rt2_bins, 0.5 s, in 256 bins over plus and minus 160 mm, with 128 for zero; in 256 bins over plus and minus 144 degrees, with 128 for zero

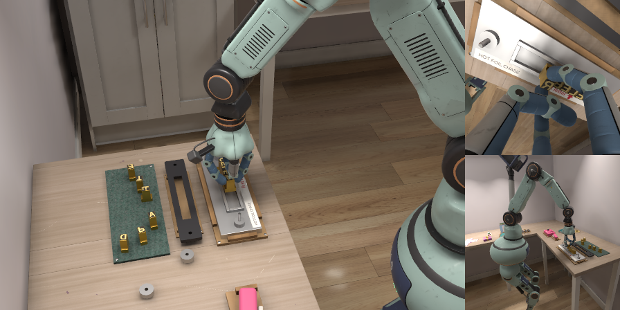R 393 -133 70, 0 0 -100, 29 -96 0, 25, tips 0 29 102, 14 7 146, -16 7 146. Base. Camera 320 775 922, 6 -76 -65, -100 -7 0

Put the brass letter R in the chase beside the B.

0 128 126 120 128 128 128 237 128 128 128 128 128 128 128 128 128 128 128 128
